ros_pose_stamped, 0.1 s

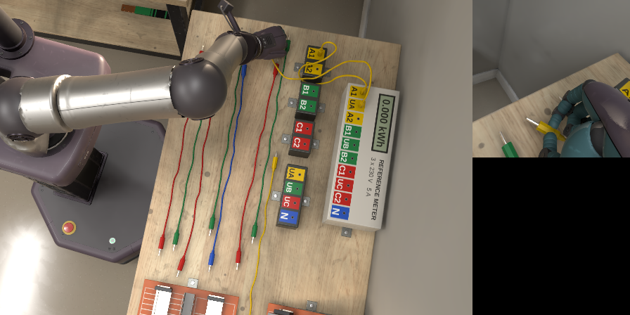R 428 401 12, -13 17 -98, 80 60 0, 0, tips 18 37 106, 19 56 108, 7 44 68, -10 40 61, -21 40 54. Base. Camera 540 -175 1435, -7 19 -98, 96 28 -2
pose: {position: {x: 0.4277, y: 0.4007, z: 0.0123}, orientation: {x: -0.443, y: -0.890, z: -0.048, w: 0.096}}
gripper: {position: 0.0000}
thumb: {thumb_x: 0.0182, thumb_y: 0.0367, thumb_z: 0.1060}
index: {index_x: 0.0189, index_y: 0.0561, index_z: 0.1083}
middle: {middle_x: 0.0066, middle_y: 0.0436, middle_z: 0.0679}
ring: {ring_x: -0.0098, ring_y: 0.0400, ring_z: 0.0607}
little: {little_x: -0.0210, little_y: 0.0403, little_z: 0.0542}
base: {forward: 0.0000, left: 0.0000, turn_left: 0.000}

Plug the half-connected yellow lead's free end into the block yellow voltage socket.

pose: {position: {x: 0.4275, y: 0.4013, z: 0.0364}, orientation: {x: -0.443, y: -0.890, z: -0.048, w: 0.096}}
thumb: {thumb_x: 0.0212, thumb_y: 0.0615, thumb_z: 0.0882}
index: {index_x: 0.0249, index_y: 0.0320, index_z: 0.0872}
middle: {middle_x: 0.0066, middle_y: 0.0436, middle_z: 0.0657}
ring: {ring_x: -0.0099, ring_y: 0.0400, ring_z: 0.0591}
little: {little_x: -0.0210, little_y: 0.0400, little_z: 0.0533}
base: {forward: -0.0001, left: 0.0000, turn_left: 0.000}
